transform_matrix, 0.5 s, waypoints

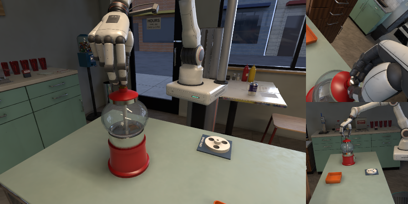R 700 103 327, 1 -1 -100, 83 56 0, 21, tips 22 46 176, 34 89 178, 8 87 177, -14 62 79, -31 59 72. Base. Camera 1019 506 450, -70 -61 -38, -65 76 -1
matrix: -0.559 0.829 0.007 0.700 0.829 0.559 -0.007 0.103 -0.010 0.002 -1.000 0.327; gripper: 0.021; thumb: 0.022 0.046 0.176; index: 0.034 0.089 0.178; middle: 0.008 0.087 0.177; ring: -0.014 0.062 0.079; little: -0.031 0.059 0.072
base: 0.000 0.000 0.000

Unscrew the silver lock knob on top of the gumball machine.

matrix: -0.958 0.286 -0.002 0.700 0.286 0.958 0.003 0.104 0.003 0.002 -1.000 0.327; gripper: 0.006; thumb: 0.024 0.074 0.166; index: 0.031 0.073 0.173; middle: 0.008 0.076 0.172; little: -0.030 0.059 0.072
